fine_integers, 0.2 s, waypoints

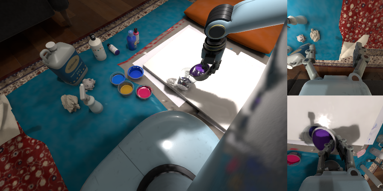R 165 -480 223, -24 -22 -95, -92 -25 29, 4. L 538 242 345, -5 0 -100, 0 100 0, 104. Head -46 65. Camera 144 -43 666, 29 -30 -91, -72 -70 0
16461,-47961,22299,22520,-16915,-935,354,53774,24158,34450,0,-30934,-67,10400,-8011,11387

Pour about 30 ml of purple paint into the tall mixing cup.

16506,-47895,22442,22446,-16865,-955,6,53797,24225,34514,2,-30999,28,10400,-8022,11387
